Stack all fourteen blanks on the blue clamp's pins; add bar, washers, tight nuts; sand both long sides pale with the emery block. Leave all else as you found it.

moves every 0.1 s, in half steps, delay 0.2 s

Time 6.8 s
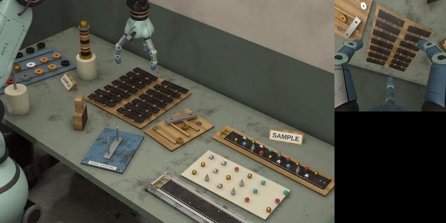C535 R483727653500600500433500574118t500432647i557533647m443533647e408648613

R496520493500522500500t500507500i490494500m510494500
R498522492500522500500t500508500i490494500m510494500
R496522491500522500500t500508500i490494498m510494498
R496520491500522500500t500508500i490494494m510494494
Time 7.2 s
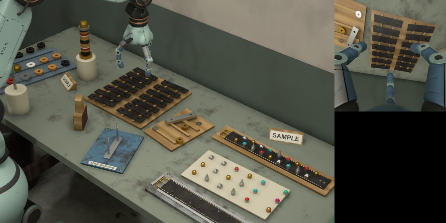C535 R482732651500600500447500585095t500440647i546526647m454526647e408648612

R496520493500524500500t500508500i490494491m510494491
R498522492500524500500t500509500i489494488m511494488
R498522490500522500500t500511495i491495491m509495491
R496522491500522500500t500512491i497498495m504498495
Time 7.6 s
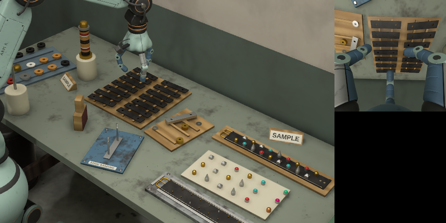C535 R481736649500600500463500593067t500450647i533519640m467519640e408648612

R496522493500524500500t500512488i497499498m503499498
R496522493500524500500t500511491
R498520490500522500500t500509498i494496497m506496497
R496520491498522500500t500497504i499499500m501499500
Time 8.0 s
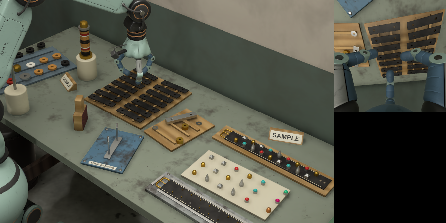C535 R481742647500600500482500598045t500467635i526515633m475515632e409648612

R498522492500524500500t500498500
R496522493500524500500t500500496
R496522491500522500500t500504496
R498520490500522500500t500505497i493496497m507496497
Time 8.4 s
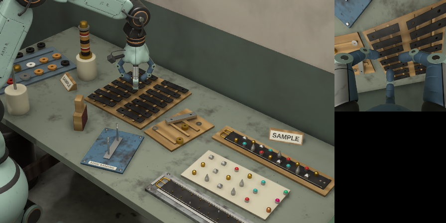C535 R480746646500600500497500600042t500468636i524514632m476514632e409648612

R498522490500524500500t500502499i501501500m499501500
R496522493500524498500
R496520493500522500500t500499500
R496520491500522500500i502501501m498501501
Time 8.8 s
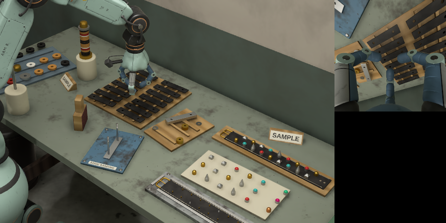C535 R480751644500600500515500599037t500472632i522513631m478513631e410648612

R498522490500522500500
R496522493500522500500
R496522491498524500500
R498520490498524500500
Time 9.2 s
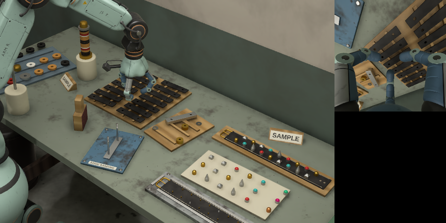C535 R479755642500600500531500595042t500471632i525515633m475514633e411649612

R498522490500524500500
R496522491500522500500
R496520493500522500500
R496520493500524500500
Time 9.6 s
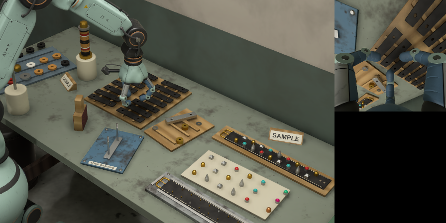C535 R478760640500600500548500588042t500471632i525515633m475515633e412650612

R498520492500522500500
R499514494
R500504498500504500500
hold
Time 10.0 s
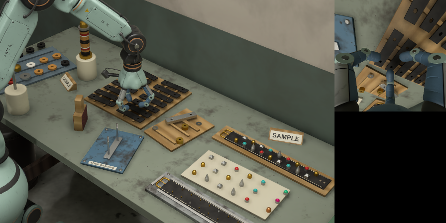C535 R478764638499600500561500579042t500471632i525515633m475514633e413650612

hold
R498518500
R496536499
R496536499
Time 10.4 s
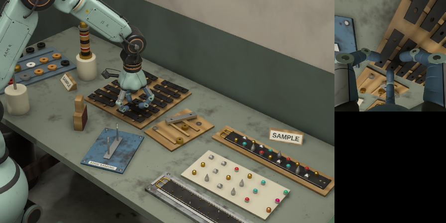C535 R478765638500600500562500578042t500471632i525515633m475515633e414650612

R498522500
R500512500
R500510498
R494506491
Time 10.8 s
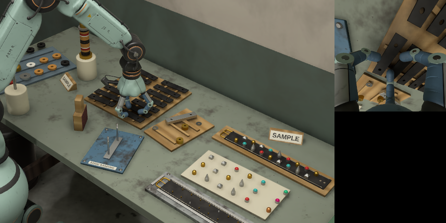C535 R477772638499600500562500579042t500471632i525515633m475515633e416653614

R489504486t500506500i495497500m505497500
R494506493i491495500m508495500
R502506502i496498500m504498500
R503504504t500498500i496497500m499500500
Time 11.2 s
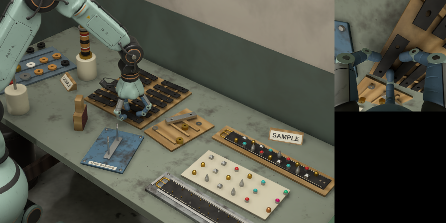C535 R476773636500600500562500578037t500474632i523513633m477513632e416652613

Rt500500499i499499499m501499499
Rt500502499i496497498m504497498
Rt500503499m505497498
Rt500504499m504497498
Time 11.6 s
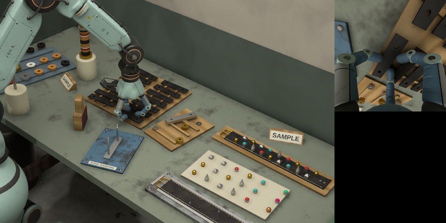C535 R476773637500600500562500578032t500474632i519511632m480512632e416653614

R500494500i498497499
R500484500t500503499m501496499
R500460498500502498500t500504498
R501440494500506500500t500504498i497497498m502497498
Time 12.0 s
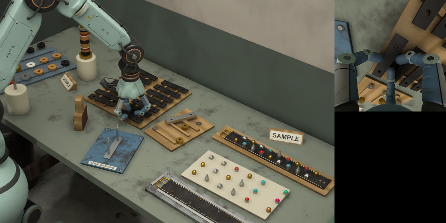C535 R476772637500600500562500579028t500475632i517511632m484511631e416652614

R500434480500518500500
R497440464500530500500
R495456456500534500500
R497472454500536500500
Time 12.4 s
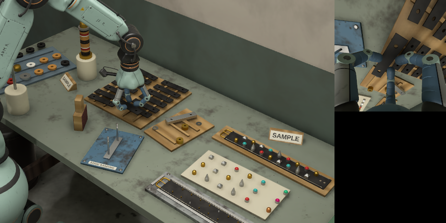C535 R476760633500600500569500572026t500474633i515511631m484511630e411648610

R497484456498534500500
R497486456498534500500
R497488456500536500500
R497490454500536500500
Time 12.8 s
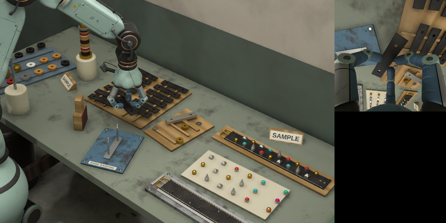C535 R475754624500600500585500552026t500474633i515511631m484511630e405644606

R497492454498536500500
R497496454498534500500
R497496454500534500500
R497496456500534500500
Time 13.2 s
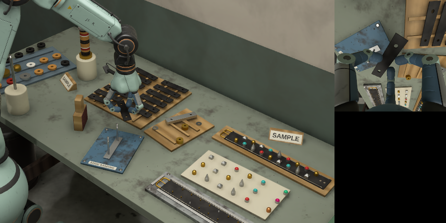C535 R474752614500600500596500527026t500474633i515511631m484511630e403643603

R497498454498536500500
R497500454498534500500
R497500454500536500500
R495500454500534500500
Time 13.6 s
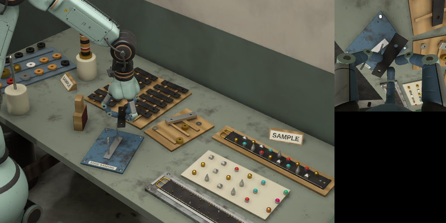C535 R474752603500600500600500500026t500474633i515511631m484511630e401642601

R495502456498534500500
R498502460498530500500
R499502476498518500500
hold
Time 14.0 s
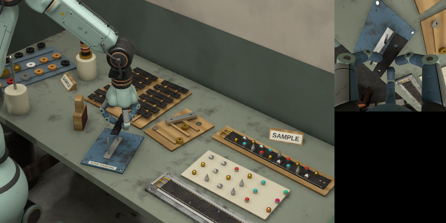C535 R473752594500600500597500475026t500474633i515511631m484511630e401641599

hold
R500500500
R496502501
R478508504
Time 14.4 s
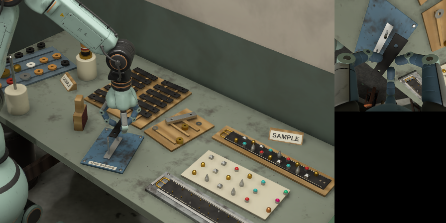C535 R473752592500600499595500470026t500474633i515511631m484511630e401641598

R463514510
R473514508
R491510504502500500500
R500512500
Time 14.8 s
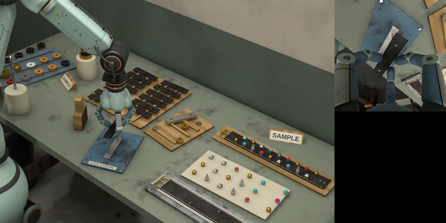C535 R468754593500600499595500470026t500474633i515511631m484511630e399641599

R500516500
R500528500
R500542500
R500554500
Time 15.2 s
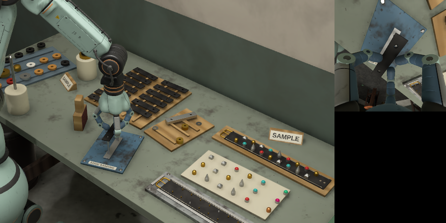C535 R467757593500600500595500470026t500474633i515511631m484511630e399641599

R500560500i499497499m501497499
R500550500t500502498i502499499m499499500
R500536500t500499499i506502501m494502501
R500518500t500497500i510503502m491503502
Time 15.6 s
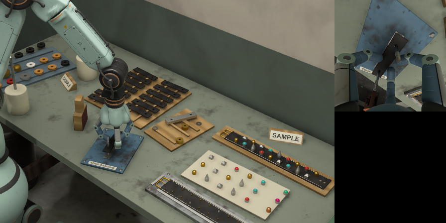C535 R467769593500600500595500470026t500474633i515511631m484511630e407644599

Rt500497501i509504502m491504502
Rm495502501
Rt500499500
R500496500i501500500
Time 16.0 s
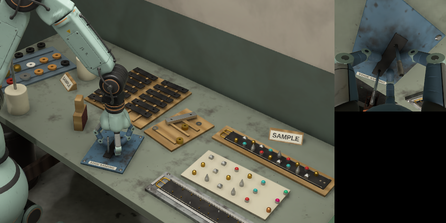C535 R467773593500600500595500470041t500471633i524514632m476514632e410645599

R500470500
R500438500
R500414500
R501408504500498500500
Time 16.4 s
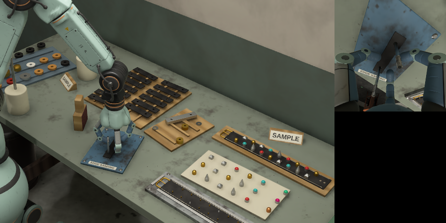C535 R467766593500600500595500470042t500471632i525514632m475514632e405643599

R507430523500486500500
R513460544500474502500
R520486557498466502500
R520498559500464500500
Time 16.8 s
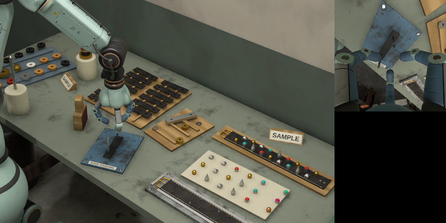C535 R468752596501600500597500477042t500471632i525514632m475514632e397640599

R519502561502464500500
R518504560500464500500
R518508560500464500500
R518510560502464500500
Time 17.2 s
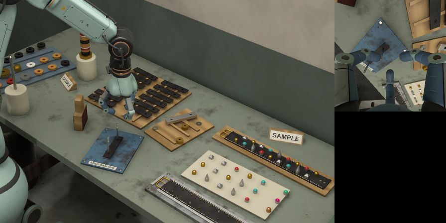C535 R472751609500600500600500503042t500471632i525514632m475514632e399641601

R518512558502464500500
R518514556502466500500
R518516558502466500500
R518518556500464500500
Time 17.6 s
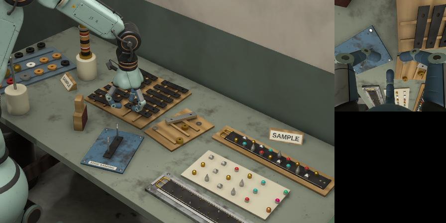C535 R476753622500600500595500530042t500471632i525514632m475514632e405644605

R517522554500464500500
R517526554502464500500
R514528550502466500500
R514532546502466500500
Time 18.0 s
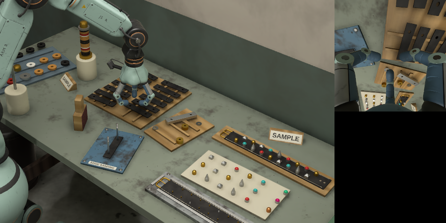C535 R480757634500600499584501555042t500471632i525514632m475514632e411648609

R512536538500466500500
R510536531500470500500
R506524517502482500500
hold
